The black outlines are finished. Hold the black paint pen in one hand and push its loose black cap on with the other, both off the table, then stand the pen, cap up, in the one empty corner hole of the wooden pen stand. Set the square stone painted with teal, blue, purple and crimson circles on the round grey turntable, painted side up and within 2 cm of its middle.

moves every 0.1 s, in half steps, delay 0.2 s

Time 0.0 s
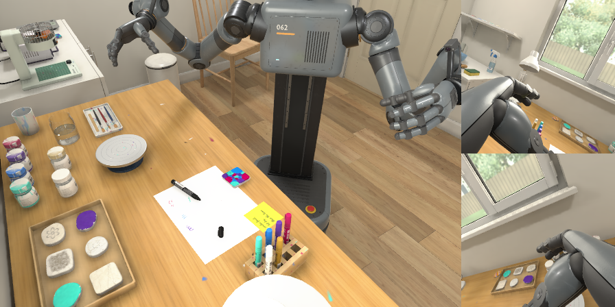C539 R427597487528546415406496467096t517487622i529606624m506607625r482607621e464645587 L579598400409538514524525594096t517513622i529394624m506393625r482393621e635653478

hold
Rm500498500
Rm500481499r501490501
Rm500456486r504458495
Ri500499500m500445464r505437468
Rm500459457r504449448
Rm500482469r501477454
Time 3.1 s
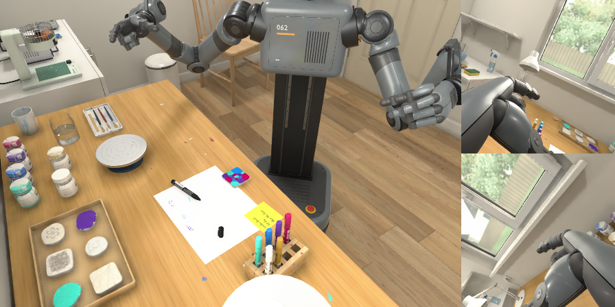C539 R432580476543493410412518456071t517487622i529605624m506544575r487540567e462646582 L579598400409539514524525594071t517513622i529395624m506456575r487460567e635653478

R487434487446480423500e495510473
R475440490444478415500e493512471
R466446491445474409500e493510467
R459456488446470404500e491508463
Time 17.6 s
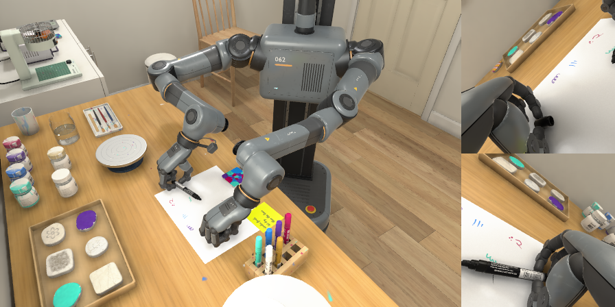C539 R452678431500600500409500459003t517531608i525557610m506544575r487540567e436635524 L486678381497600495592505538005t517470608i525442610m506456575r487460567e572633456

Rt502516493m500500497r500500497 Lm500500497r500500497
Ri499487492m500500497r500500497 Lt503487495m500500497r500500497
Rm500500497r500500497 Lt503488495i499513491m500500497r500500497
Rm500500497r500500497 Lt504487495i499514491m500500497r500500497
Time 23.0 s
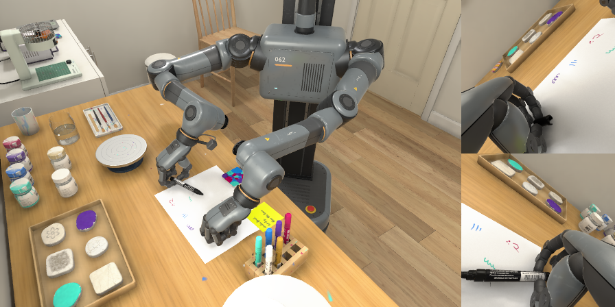C539 R452675431500600500409500459000t515533607i525555608m506544565r488539603e436634524 L486678381497600495592505538000t516465607i525445610m506461598r486457556e572633456

hold
hold
Rr500501503 Lm500497506
hold
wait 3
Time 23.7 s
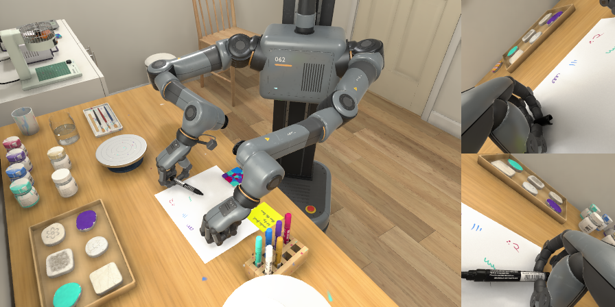C539 R452675431500600500409500459000t515533607i525555608m506544565r488542610e436634524 L486678381497600495592505538000t516466607i525445610m506461598r486457556e572633456

R500498500
R500496500
hold
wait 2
R500498500
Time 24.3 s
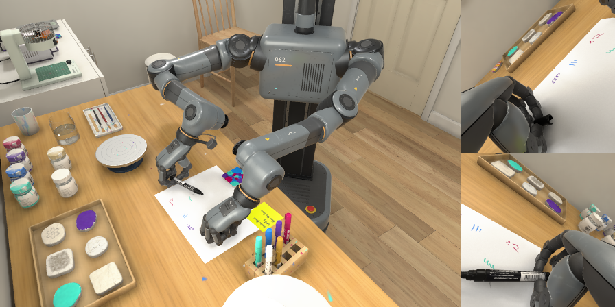C539 R452675431500600500409500459000t515533607i525555608m506544565r488542611e436634524 L486678381497600495592505538000t516466607i525445610m506461598r486457556e572633456

R500496500
hold
hold
hold
Lm500495507
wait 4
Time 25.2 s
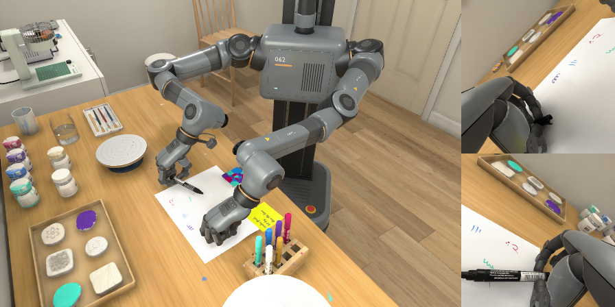C539 R452674431500600500409500459000t515533607i525555608m506544565r488542611e436633524 L486678381497600495592505538000t516465607i525444610m506461599r486457556e572633456

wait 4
R500498500 L500498500
R500496500 L500494500
R500494500 L500490500
R500494500 L500488500
L500490500
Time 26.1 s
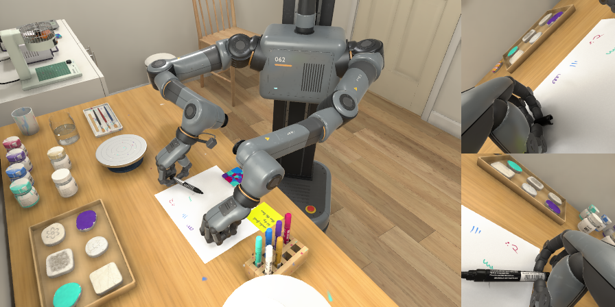C539 R452674431500600500409500459000t515533607i525555608m506544565r488542611e436633524 L486677381497600495592505538000t516465607i525444610m506461599r486457556e572633456

hold
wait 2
Lm500507490
hold
Lm500506490
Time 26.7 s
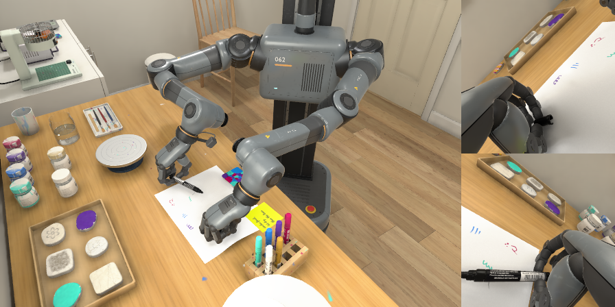C539 R452673431500600500409500459000t515533607i525555608m506544565r488542611e436633524 L486675381497600495592505538000t517465607i525444610m506461599r486457556e572632456

Lm500502493
Lm500500495
Lm500499496
hold
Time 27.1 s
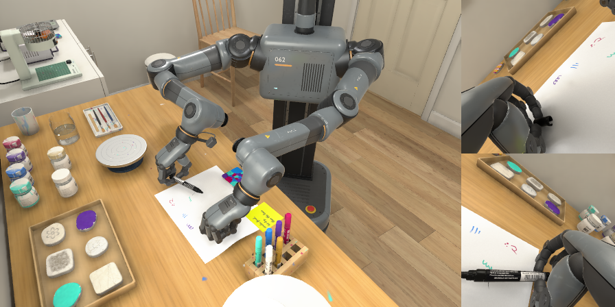C539 R452673431500600500409500459000t515533607i525555608m506544565r488542611e436633524 L486675381497600495592505538000t515465607i525445610m506467588r486457556e572632456

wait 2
L500504500
L500510500
L500510500
L500506500
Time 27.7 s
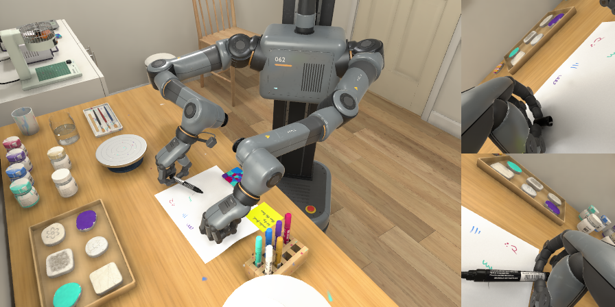C539 R452673431500600500409500459000t515533607i525555608m506544565r488542611e436633524 L486676381497600495592505538000t515465607i525445610m506466584r486457556e572632456

hold
L501500502
hold
hold
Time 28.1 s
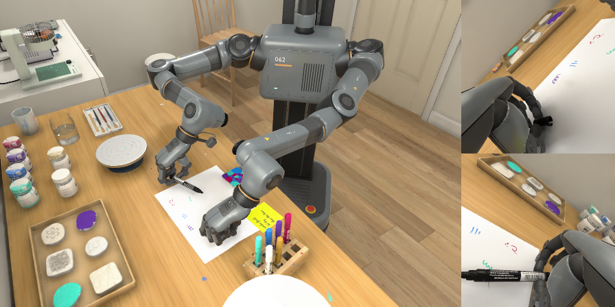C539 R452673431500600500409500459000t515533607i525555608m506544565r488542611e436633524 L486677381497600495592505538000t515465607i525445610m506466584r486457556e571632456

L502500499t503501501i501497499m500491492r500502508
Lt503508501i501490498m500491493
Lt503510501i501488498
Lt502509501i501490499m500497498r500501505
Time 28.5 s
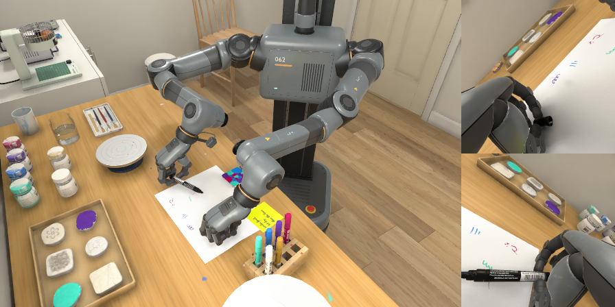C539 R452673431500600500409500459000t515533607i525555608m506544565r488542611e436633524 L486677381497600495592505538000t515465607i525444610m506464581r487458558e572633456

Lt500502501i500498501
Lt499499500i500502501
hold
L500498500
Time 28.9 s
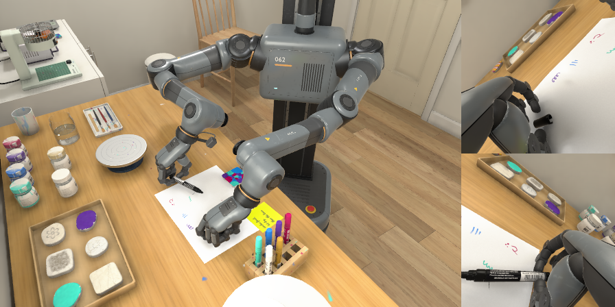C539 R452673431500600500409500459000t515533607i525555608m506544565r488542611e436633524 L486677381497600495592505538014t518475608i526432608m506457575r487460566e572633456

hold
L500498500
hold
hold
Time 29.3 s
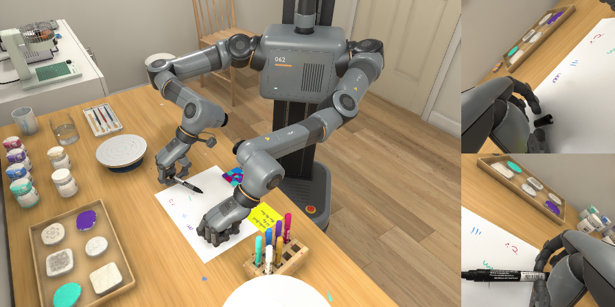C539 R452673431500600500409500459000t515533607i525555608m506544565r488542611e436633524 L486677381497600495592505538011t517473608i526435609m506456575r487460567e572632456

L500500500501488502500t500496500i499505500
L499502498504478502500
L499502498503482501500i499505500
L498502501t500498500i499505500
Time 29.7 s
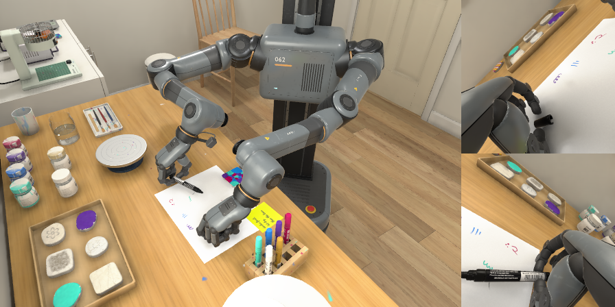C539 R452673431500600500409500459000t515533607i525555608m506544565r488542611e436633524 L486677381496600495590506543008t517471608i525437609m506456575r487460567e573635455

Lt500498500i499505500
L502502499t500498500i500505500
L502502499t500500499i500502499
Lt501494497i500507496m500500497r500500498
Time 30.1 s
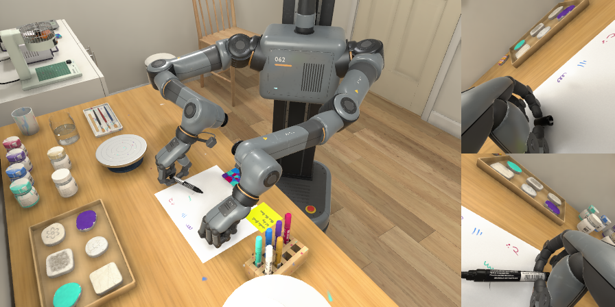C539 R452673431500600500409500459000t515533607i525555608m506544565r488542611e436633524 L486678381496600496587505548003t517468608i525443609m506456575r487460567e573635456

L500502500t501489495i499511493r500500497
Lt502488495i499512493m500500497
Lm500500497r500500497
Lm500500497r500500497
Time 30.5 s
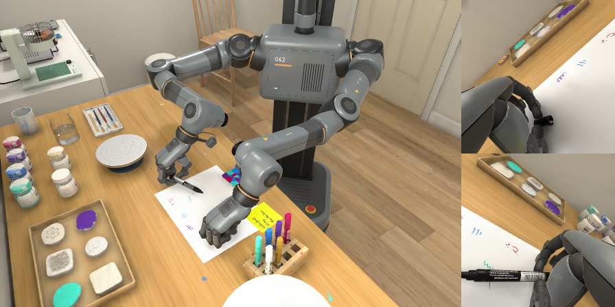C539 R452673431500600500409500459000t515533607i525555608m506544565r488542611e436633524 L486678381497600496587505548000t517467606i525444609m506456573r487460565e573635456

Lm500500497r500500497
Lm500500497r500500497
R503500498499500498500
R519500485493500493500 Lm500500497r500499497
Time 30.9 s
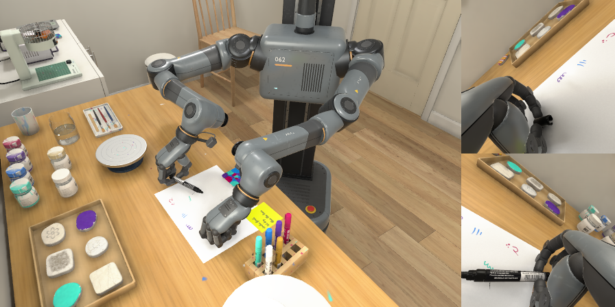C539 R452673431500600500409500459000t515533607i525555608m506544565r488542611e436633524 L486678381496600496588505548000t516466606i525444610m506456569r487460562e573635456

R537500469490500488500
R550502459487500482500 Lt502490497m500500497r500499498
R553502457484500482500
R546502464485500484500
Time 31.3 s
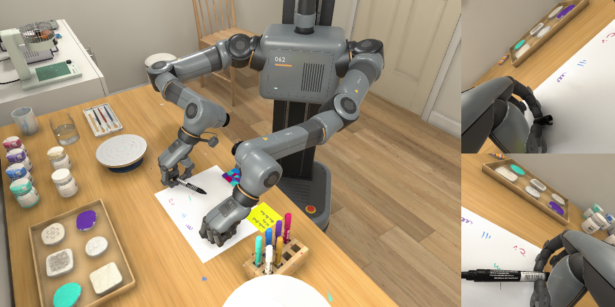C539 R456673427505600496409503459000t515533607i525555608m506544565r488542611e437635522 L486678381496600496588505548000t516466606i525444610m506456566r487459558e573635456

R536502470490500488500e510510482 Li499513492m500499499r500499499
R520502483495500492500e505502490
R507500493
hold
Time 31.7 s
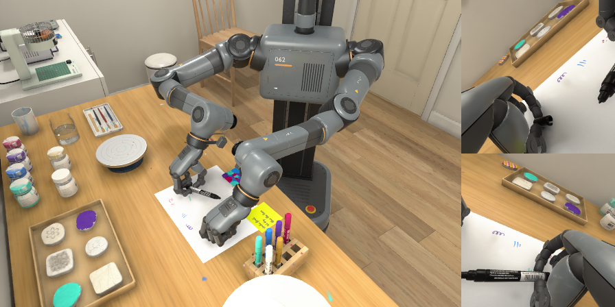C539 R467674418517598486409510459000t515533607i525555608m506544565r488542611e440639516 L486678381496600496587505548000t516465606i525444610m506456564r487458557e573635456

hold
hold
R500502500
R500506500
R500508500
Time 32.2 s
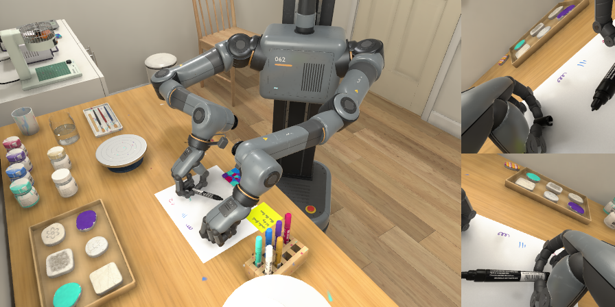C539 R467674418518597485409510459000t515533607i525555608m506544565r488542611e440639516 L486678381496600496588505548000t516465606i525444610m506455563r486458557e573635456

R500508500
R500510500
R500510500
R500510500
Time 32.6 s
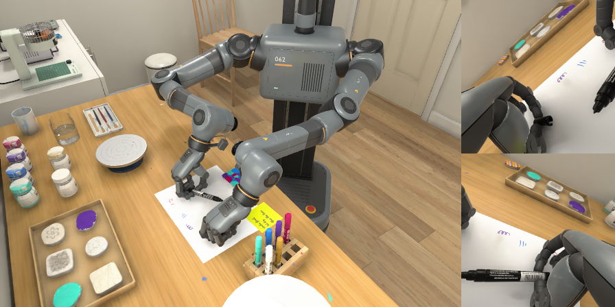C539 R467676418518597485409510459000t515533607i525555608m506544565r488542611e440639517 L486678381496600496588505548000t516465606i525444610m506455563r486458557e573635456

R501508502
R500500500 L500500500
Rr500502501
R500500500
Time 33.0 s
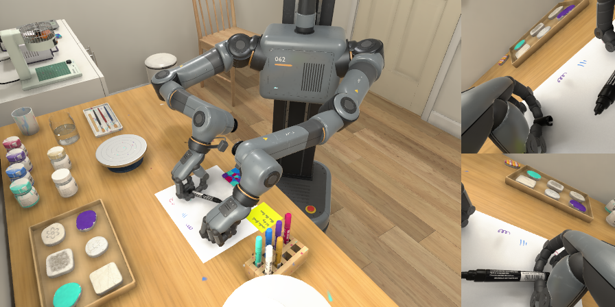C539 R467677418518597485410510459000t515533607i525555608m506544565r488541609e440640517 L486678381496600496587505548000t516465606i525444610m506455563r486458557e573635456

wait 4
R500502500
R500504500499502503500 L502500499
L504496495
R501502502500500500500 L509490492
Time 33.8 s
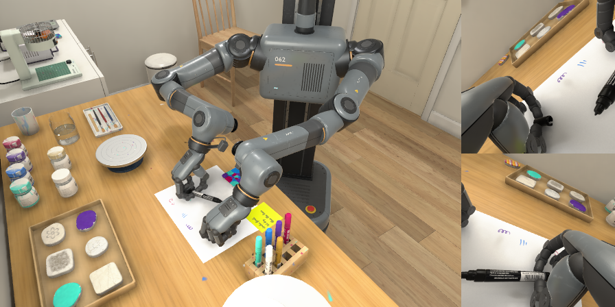C539 R467677418517597485409510459000t515533607i525555608m506544565r488542610e440640517 L486678381496600496588505548000t516465606i525444610m506455563r486458557e573635456

L511488491
L512490490
L511492488
L511492488t504489496i499513492
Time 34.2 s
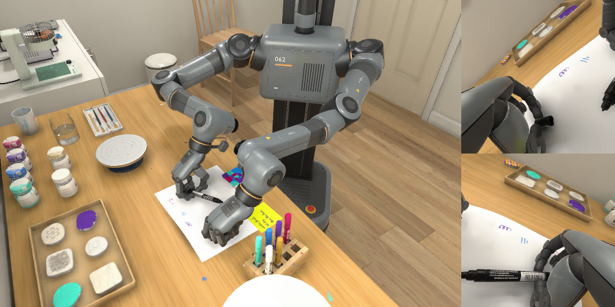C539 R467677418517597485409509459000t515533607i525555608m506544565r488542609e440640516 L488676380496600496588505548000t515465606i525445610m506455563r486458557e574634455

L511490491
L511488491
L509486492
L506482494
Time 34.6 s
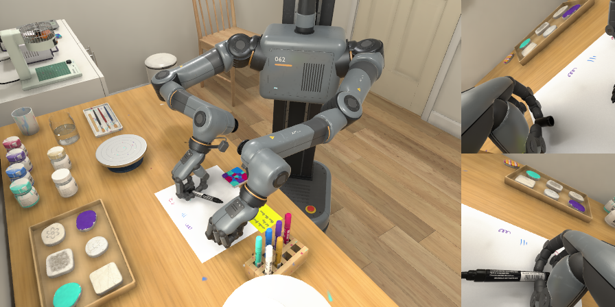C539 R467677418517597485409509459000t515533607i525555608m506544565r488542609e440640516 L490674377496600496587505548000t515465607i525445610m506455563r486458557e574633454

L503482498
L502484499
L502490499
hold
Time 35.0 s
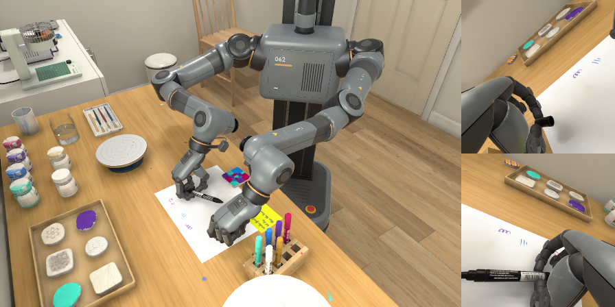C539 R467677418517598485409509459000t515533607i525555608m506544565r488542609e440640516 L491670376496600496588505548000t515465607i525445610m506455563r486458557e575631454

hold
hold
R502494499 L507492519501496502500
R500488500 L517484539501492502500
R500480500501500502500 L531484556500486500500
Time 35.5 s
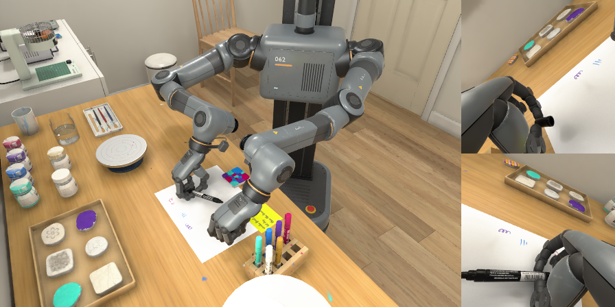C539 R467677418517598485409510459000t515533607i525555608m506544565r488542609e440640516 L492669376496600496587505548000t515465607i525445610m506455563r486458557e578633453

R498474504502500503500 L542488573502482499500
R493476507504500507500 L552494585503478501500
R486482511508500509500 L559500588503478501500e581564508
R482486513509500511500 L561504589503478501500e572556513
